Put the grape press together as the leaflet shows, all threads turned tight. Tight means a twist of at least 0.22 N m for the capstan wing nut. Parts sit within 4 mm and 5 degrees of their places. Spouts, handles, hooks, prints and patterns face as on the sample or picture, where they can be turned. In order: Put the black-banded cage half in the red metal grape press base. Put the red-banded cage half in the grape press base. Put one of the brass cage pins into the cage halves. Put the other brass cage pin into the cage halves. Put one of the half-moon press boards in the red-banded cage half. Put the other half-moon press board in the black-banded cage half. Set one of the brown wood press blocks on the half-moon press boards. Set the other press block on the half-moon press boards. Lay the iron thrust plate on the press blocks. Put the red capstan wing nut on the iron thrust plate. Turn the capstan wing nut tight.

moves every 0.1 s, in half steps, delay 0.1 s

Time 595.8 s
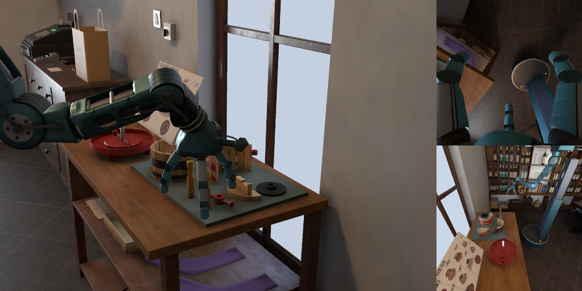C520 R490610480501600500420501440148t500416653i573542653m427542653e411565466

hold
R492504496498494501500t500506500i495497500m505497500
R479512489492484503500t500512500i490494500m510494500
R463520480487472505500t500511500i490494500m510494500
R449528472484460508500t500509500i491495500m509495500
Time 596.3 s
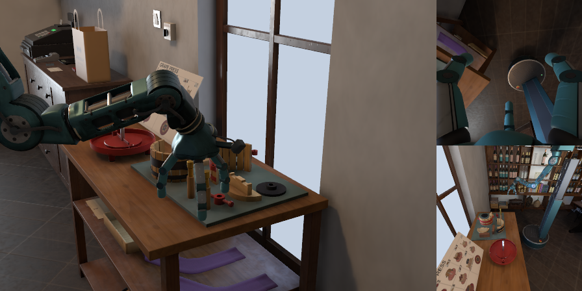C520 R487611478500600496426497433134t500425653i565538653m435538653e410566465

R440532469481452511500t500506500i491495500m509495500
R436534466479450512500t500505500i491495500m509495500
R436534466477450513500t500505500i491495500m509495500
R436536466478450515500t500507500i491495500m509495500
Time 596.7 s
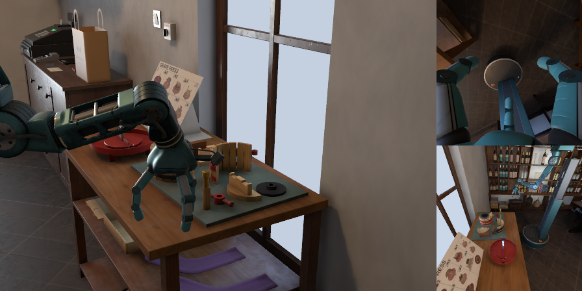C520 R472619470497598478459479411109t500434653i553531653m447531653e402570464

R440534469480454516500t500508500i491495500m509495500
R445530471482460515500t500508500i490494500m510494500
R458522477487468511500t500508500i490494500m510494500
R473514484492480507500t500508500i490494500m510494500
